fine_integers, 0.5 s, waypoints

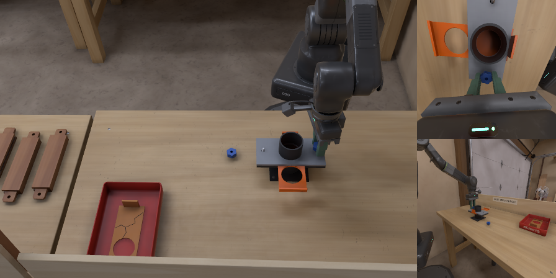R 503 117 84, 0 1 -100, -85 -53 0, 25. Base. Camera 1215 213 972, -55 -31 -78, -43 90 -6
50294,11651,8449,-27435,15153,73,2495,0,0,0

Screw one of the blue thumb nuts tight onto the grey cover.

50361,11623,8380,-14099,27999,-8,0,-2,11,3
